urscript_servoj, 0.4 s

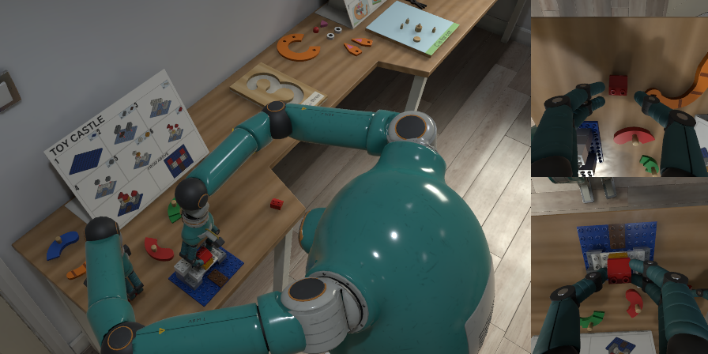R joints 98 17 -72 84 81 -90 4, 416 109 92, -3 2 -100, 12 99 1, 26, tips 0 -22 145, 12 21 146, -12 21 146. L joints 80 60 -66 85 -97 81 32, 547 265 50, 0 0 -100, 98 -18 0, 40, tips 0 29 145, 12 -28 147, -12 -28 146. Torso joints 442. Base. Camera -56 599 1195, 32 -55 -77, -86 -52 1
servoj([1.7027, 0.2888, -1.2527, 1.4667, 1.4104, -1.5660, 0.0662]) # right
rq_move(203) # right
set_thumb([0.000, -0.022, 0.145]) # right
set_index([0.012, 0.021, 0.146]) # right
set_middle([-0.012, 0.021, 0.146]) # right
servoj([1.3980, 1.0541, -1.1603, 1.4816, -1.6987, 1.4163, 0.5523]) # left
rq_move(173) # left
set_thumb([0.000, 0.029, 0.145]) # left
set_index([0.012, -0.028, 0.147]) # left
set_middle([-0.012, -0.028, 0.146]) # left
set_torso([0.442])
set_base([0.000, 0.000, 0.0000])

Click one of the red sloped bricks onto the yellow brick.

servoj([1.6916, 0.2877, -1.2662, 1.4720, 1.3889, -1.5547, 0.0717]) # right
rq_move(233) # right
set_thumb([0.000, 0.001, 0.136]) # right
set_index([0.012, 0.003, 0.139]) # right
set_middle([-0.012, 0.003, 0.139]) # right
set_thumb([0.000, 0.030, 0.145]) # left
set_index([0.012, -0.028, 0.146]) # left
